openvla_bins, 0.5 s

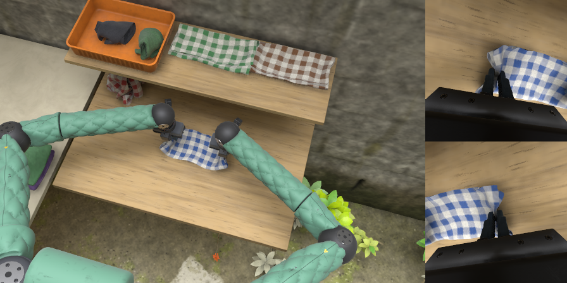R 45 40 1855, -3 31 95, 96 28 -6, 7. L -151 -19 1885, 11 34 93, 96 22 -19, 11. Base. Camera 1705, 1 -46 -89

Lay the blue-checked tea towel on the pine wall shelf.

137 152 62 129 128 127 12 130 153 61 129 128 127 13 128 128 128
